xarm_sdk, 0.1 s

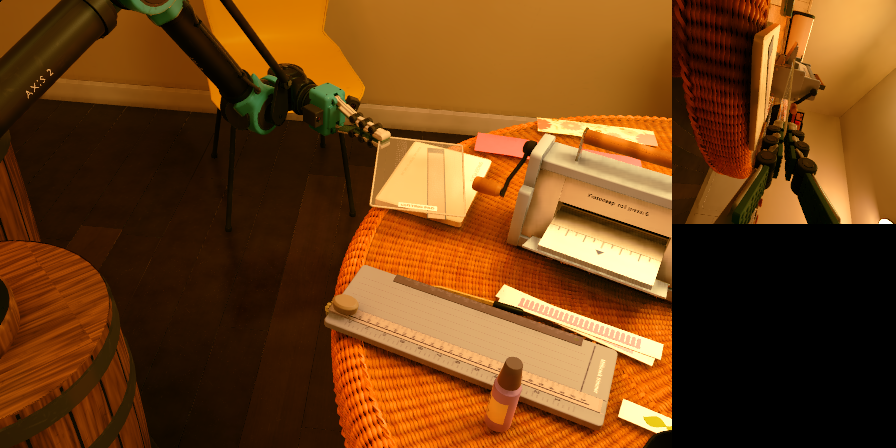R 239 698 53, 100 8 0, 0 0 100, 2. Camera 999 -34 668, -60 51 -61, 62 78 3
arm.set_servo_cartesian([239.4, 698.3, 53.4, 90.1, 0.2, 94.9])
arm.set_gripper_position(17)

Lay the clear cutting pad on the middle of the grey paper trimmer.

arm.set_servo_cartesian([254.1, 649.7, 59.1, 90.2, -0.4, 92.4])
arm.set_gripper_position(0)
